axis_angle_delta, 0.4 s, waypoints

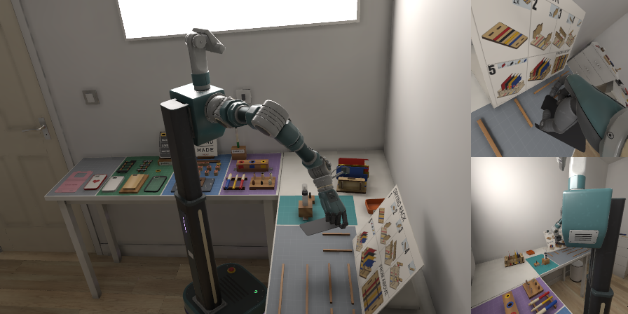R 172 -629 137, -2 -1 -100, -31 -95 1, 20, tips 17 22 107, 18 69 108, 6 44 64, -10 43 57, -22 42 52. Base. Camera -796 -1478 1115, 49 74 -46, 80 -59 -11

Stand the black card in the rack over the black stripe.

position: 12.2 8.3 2.5; rotation: 0.03 0.02 1.00 14.1; gripper: 0.5; thumb: 0.1 1.3 -0.5; index: 0.2 -1.4 -0.6; middle: 0.0 0.0 0.0; ring: 0.0 0.0 0.0; little: 0.0 0.0 0.0
